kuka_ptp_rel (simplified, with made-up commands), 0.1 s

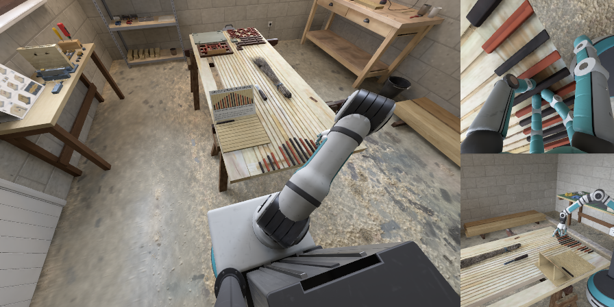R joints 57 52 81 0 46 -146, 407 -533 765, 2 -3 -100, 1 100 -3, 17, tips 0 -17 145, 92 -30 144, 9 12 145, -11 12 145, -89 -29 145. Torso joints 604. Base. Head -15 56. Camera 10 165 1539, 54 -14 -83, -26 -97 0

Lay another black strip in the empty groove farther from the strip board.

GRIP(16.7)
SET_thumb({thumb_x 0.0, thumb_y 1.1, thumb_z 1.1})
SET_ring({ring_x 1.3, ring_y -0.1, ring_z -0.1})
